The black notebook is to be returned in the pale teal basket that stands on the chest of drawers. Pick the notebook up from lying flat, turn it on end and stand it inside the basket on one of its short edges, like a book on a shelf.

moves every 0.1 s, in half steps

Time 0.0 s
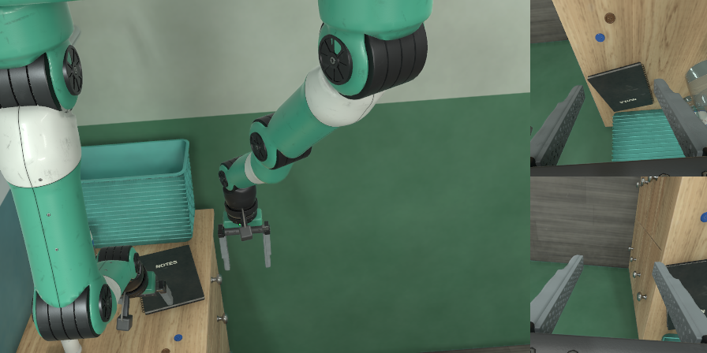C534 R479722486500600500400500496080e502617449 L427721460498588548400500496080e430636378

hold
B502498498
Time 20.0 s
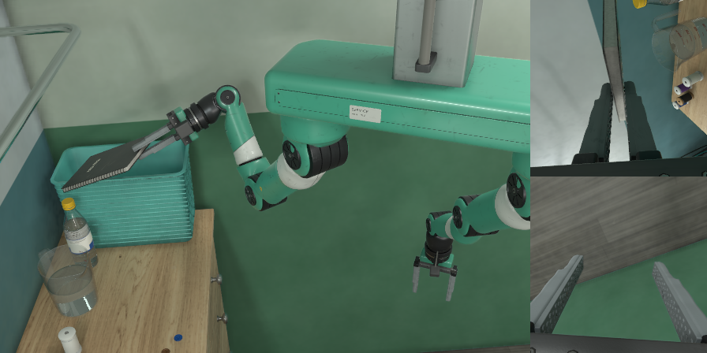C534 R600798531500600500409500541080e604694487 L413672537413536467541591489013e491694521

L425438567487534467500
L433444564486536468500
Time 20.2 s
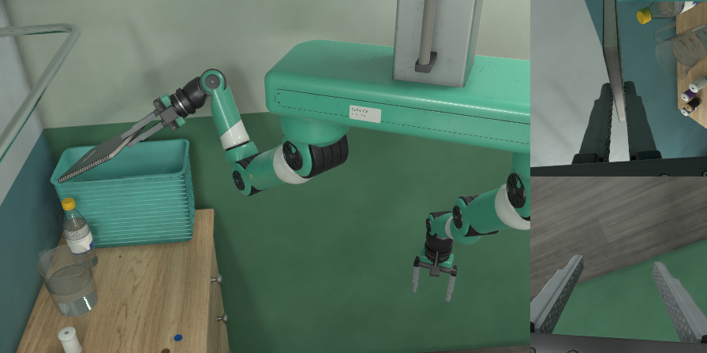C534 R600798531500600500409500541080e604694487 L406667542414544474549585482013e484686526

L442452561485536470500
L449458556486536471500
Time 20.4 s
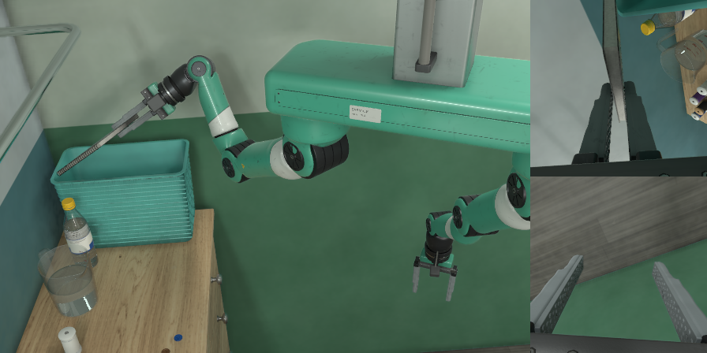C534 R600798531500600500409500541080e604694487 L401663547416551481554580473013e479678529

L454464553485536472500
L461468548482536472500
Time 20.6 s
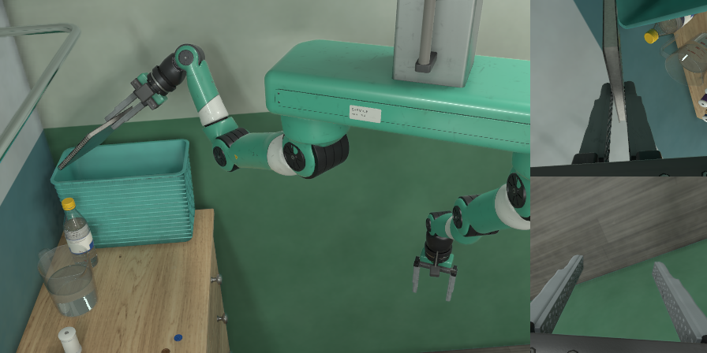C534 R600798531500600500409500541080e604694487 L398659551419557486557574464013e474671530

L467470545482538472500
L474472544480538474500
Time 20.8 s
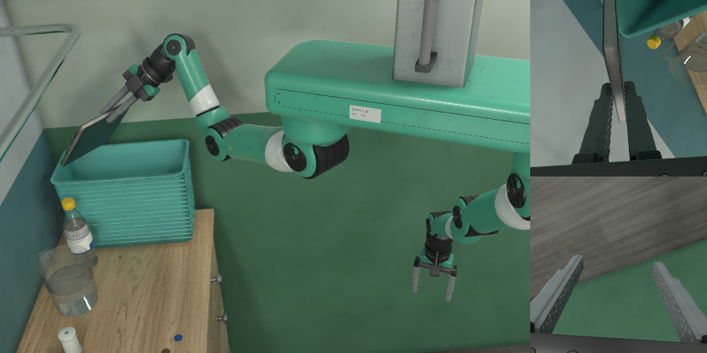C534 R600798531500600500409500541080e604694487 L395657554423563491559566454013e470664531

L478476539481538477500
L483478536478538480500
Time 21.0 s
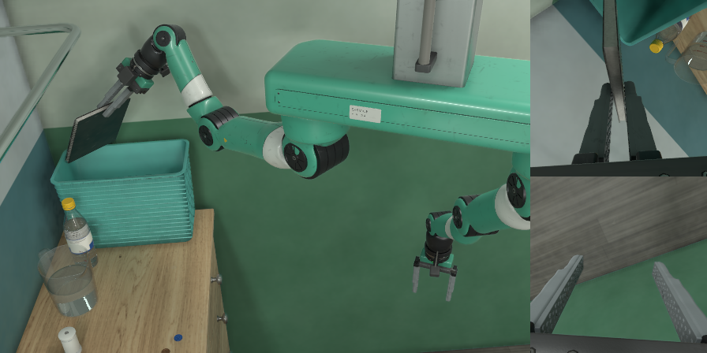C534 R600798531500600500409500541080e604694487 L393655558427568496558559444013e468657531

L487480532478538480500
L491480530477538481500
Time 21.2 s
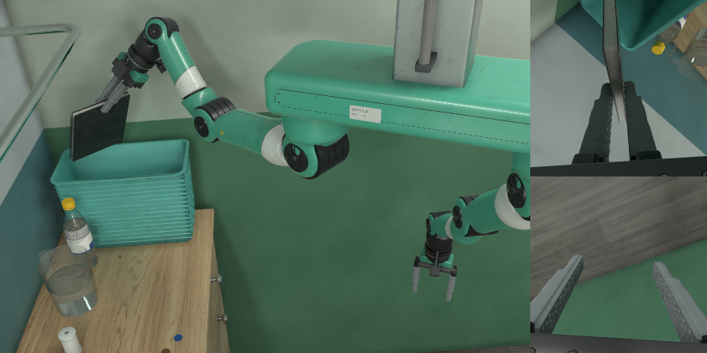C534 R600798531500600500409500541080e604694487 L392654560431572499555551434013e466651531

L495480526475538483500
L498482523474538484500
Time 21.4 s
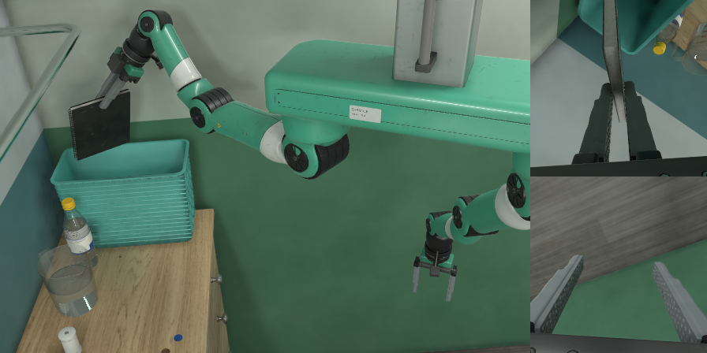C534 R600798531500600500409500541080e604694487 L392652562435576501549543424013e464645530

L502482521475540485500
L505484518474540487500
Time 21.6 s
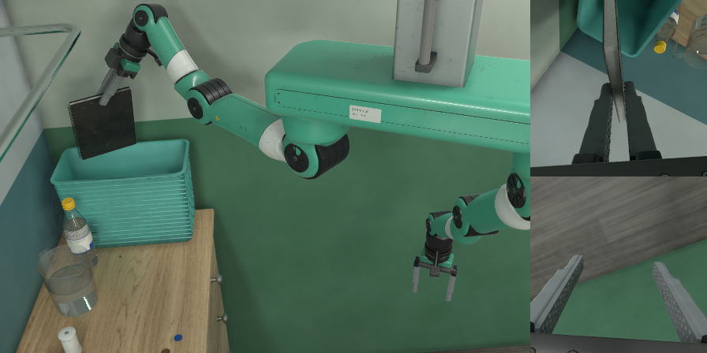C534 R600798531500600500409500541080e604694487 L392651564438579502542535416013e464639530

L509486517474540490500
L512488514473538491500
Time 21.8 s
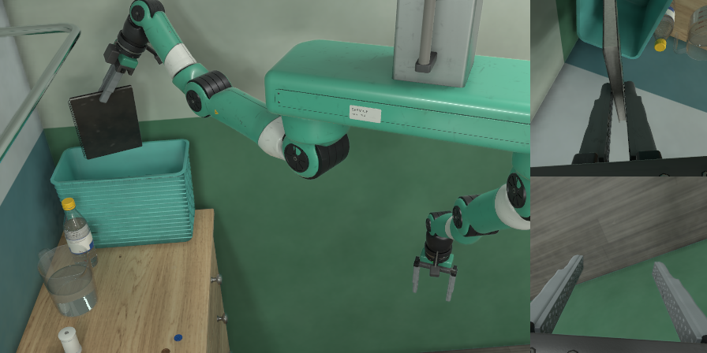C534 R600798531500600500409500541080e604694487 L392650565441581503533527409013e463634530

L516488512474540493500
L516488509474538495500
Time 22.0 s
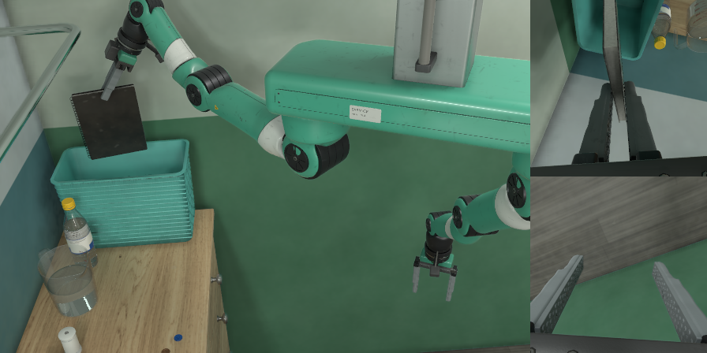C534 R600798531500600500409500541080e604694487 L394649566443582503523519405013e464631530

L517490508476534497500
L516492506479528497500
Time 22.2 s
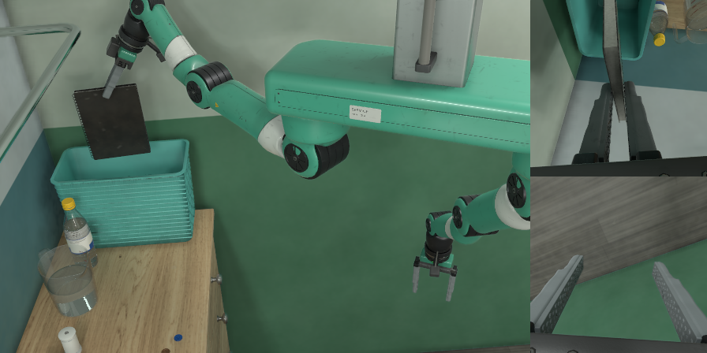C534 R600798531500600500409500541080e604694487 L395648567444583502514512402013e464629530

L514494505483522498500
L510496504490516499500
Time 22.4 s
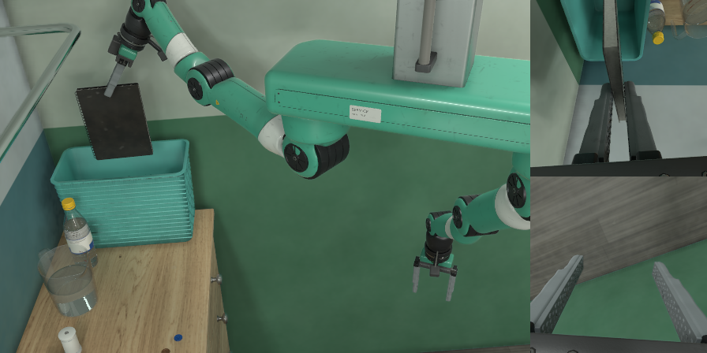C534 R600798531500600500409500541080e604694487 L396648567445584502507507401013e465628530

hold
L503500500
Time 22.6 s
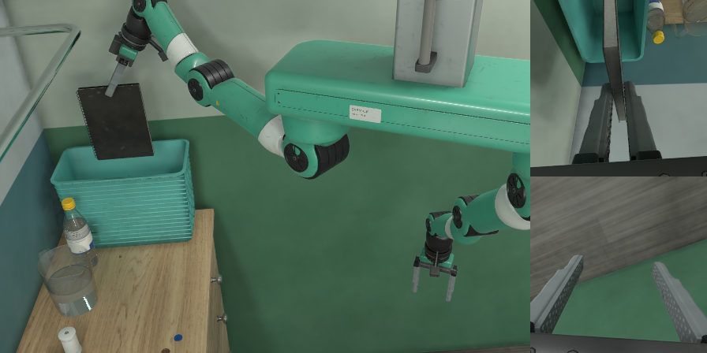C534 R600798531500600500409500541080e604694487 L397648567445584502505506400013e465628531

hold
hold
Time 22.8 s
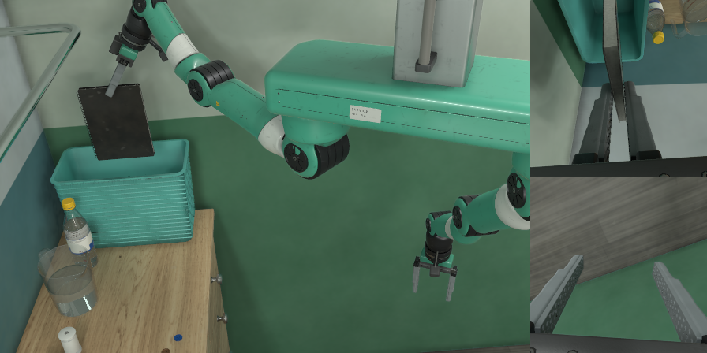C534 R600798531500600500409500541080e604694487 L397648567446584502505506400013e465629531

L500498500500500500500
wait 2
L499518499
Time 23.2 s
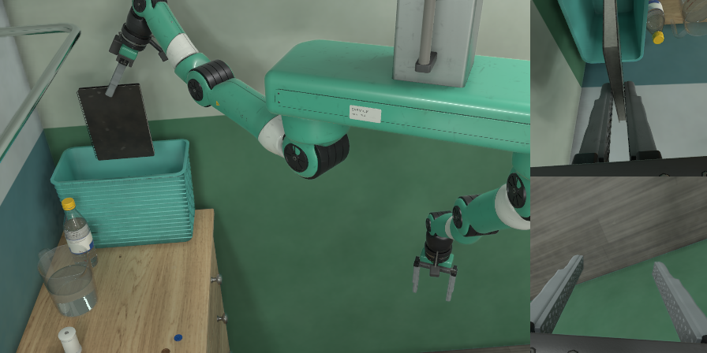C534 R600798531500600500409500541080e604694487 L397648567446584502505506400013e465629531

L499542499
L496574499497500500500
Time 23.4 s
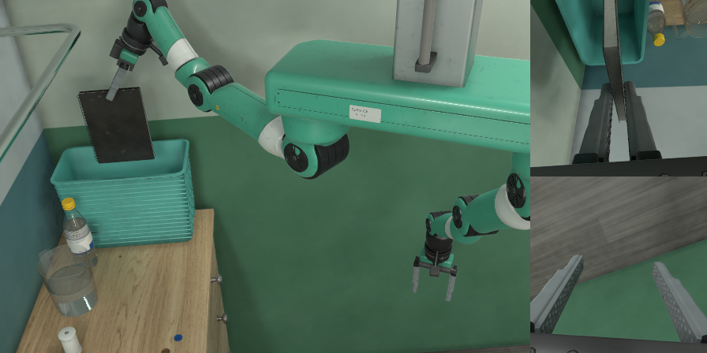C534 R600798531500600500409500541080e604694487 L397652567445584502505506400013e465632531

L494598497
L490618496496500499500
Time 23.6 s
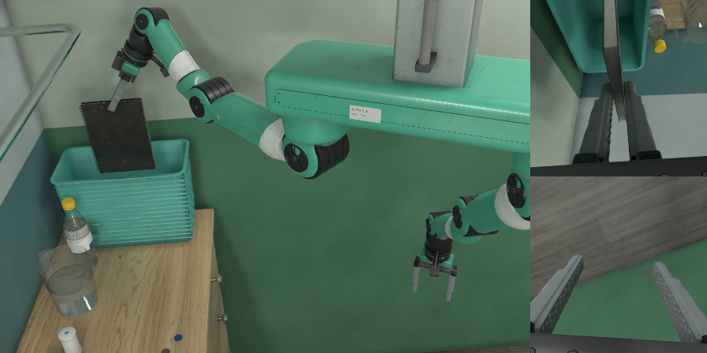C534 R600798531500600500409500541080e604694487 L396660567445584501504505400013e465639531

L487630493494500500500
L486636492493500499500
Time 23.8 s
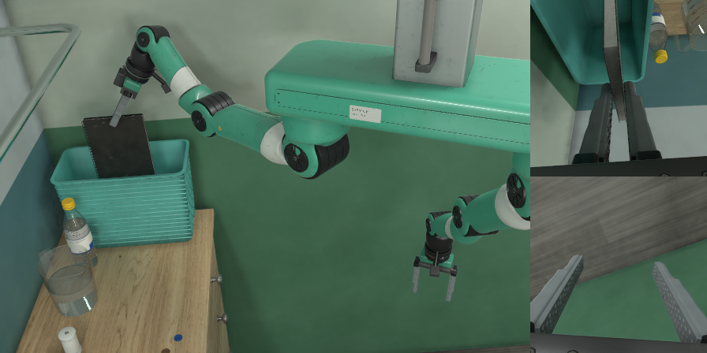C534 R600798531500600500409500541080e604694487 L395671567445584500505503400013e465647530

L484638494
L488638495496500499500
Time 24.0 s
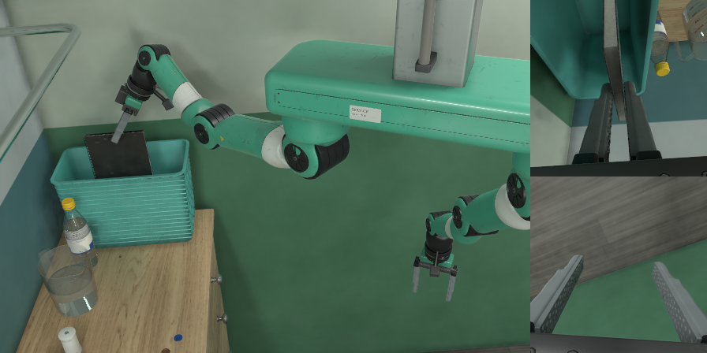C534 R600798531500600500409500541080e604694487 L394683566446584499505501400013e465654529

L490636496
L494626497497500500500
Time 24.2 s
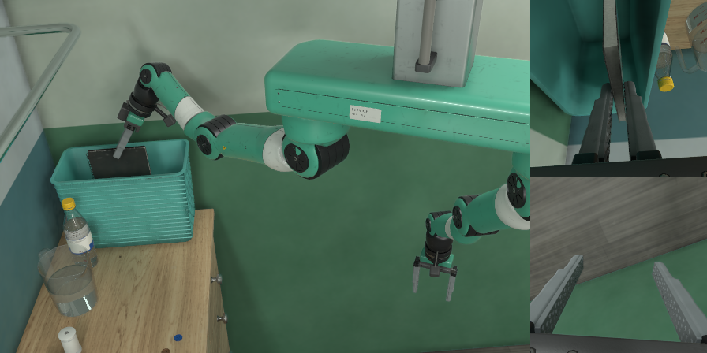C534 R600798531500600500409500541080e604694487 L393694566446584498505501400013e466661528

L499614499
L500592500
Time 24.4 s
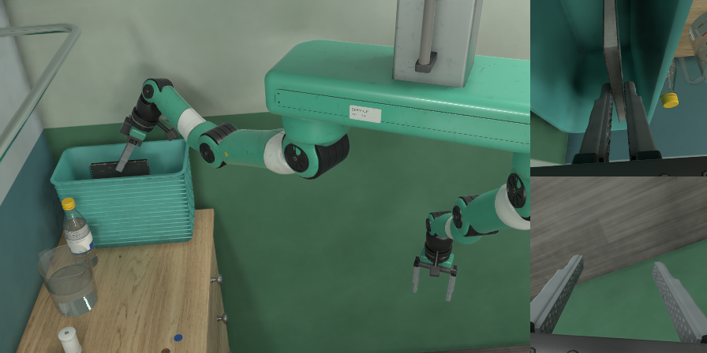C534 R600798531500600500409500541080e604694487 L393704565446584497505500400013e467665527

L500572500
L500550500
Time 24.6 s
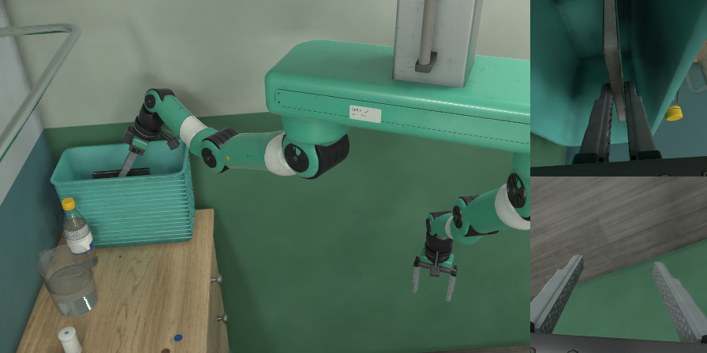C534 R600798531500600500409500541080e604694487 L393710565446584497505500400013e468668526

L500534500
L500520500
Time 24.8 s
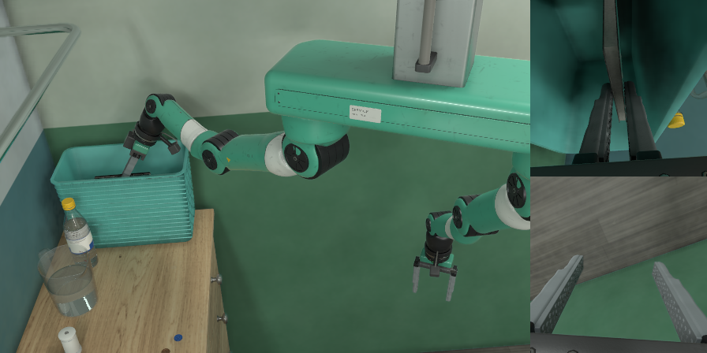C534 R600798531500600500409500541080e604694487 L393713565446584497505500400013e468669526

L500512500
hold
